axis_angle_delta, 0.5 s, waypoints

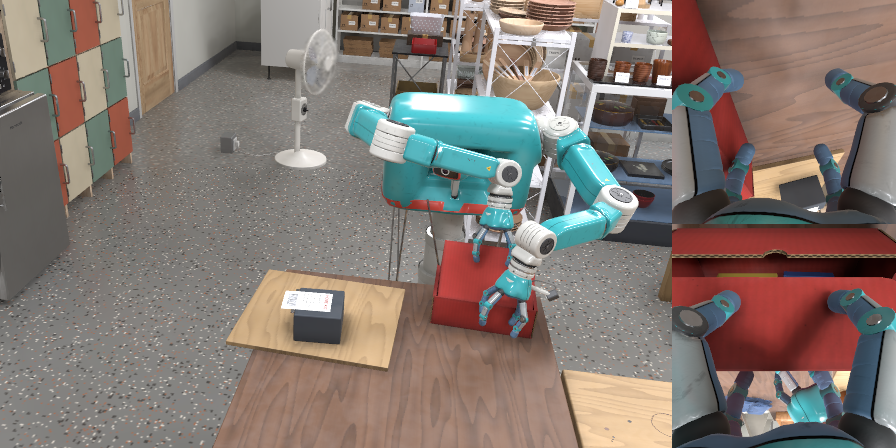R 393 75 148, 30 -4 -95, 76 62 22, 93, tips 0 -54 123, 54 0 123, 0 52 123, -53 0 123. L 561 80 71, 16 -27 -95, 81 59 -2, 89, tips 0 52 123, 51 0 123, 0 -50 123, -52 0 123. Base. Camera 1861 -228 940, -89 -6 -45, -8 100 4

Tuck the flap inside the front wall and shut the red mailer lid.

right position: 0.9 -0.2 -2.6; rotation: 0.17 -0.01 -0.98 0.3; gripper: 9.1; thumb: 0.0 0.2 0.0; index: -0.4 0.0 0.0; middle: 0.0 0.1 0.0; ring: 0.0 0.0 0.0
left position: -0.2 0.1 -0.2; rotation: -0.26 -0.70 0.67 0.4; gripper: 9.1; thumb: 0.0 0.1 0.0; index: 0.2 0.0 -0.1; middle: 0.0 -0.2 0.0; ring: 0.1 0.0 0.1
base: 0.0 0.0 0.0
